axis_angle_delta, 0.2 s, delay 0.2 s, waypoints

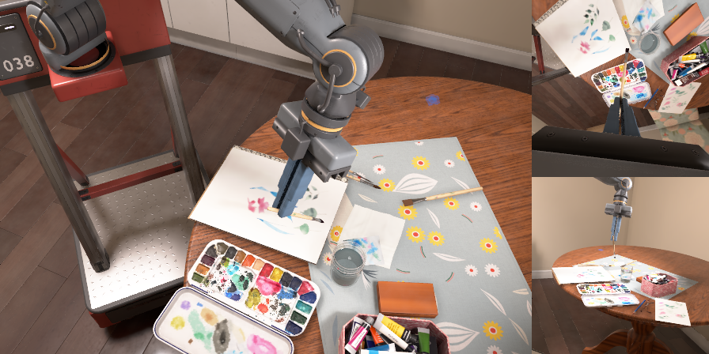R 649 252 262, 7 -34 -94, 98 20 0, 5. Camera 1039 70 897, -57 22 -79, 38 93 -1

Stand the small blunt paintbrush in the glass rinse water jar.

position: 5.3 6.1 1.0; rotation: -0.93 -0.24 0.26 13.5; gripper: 0.0
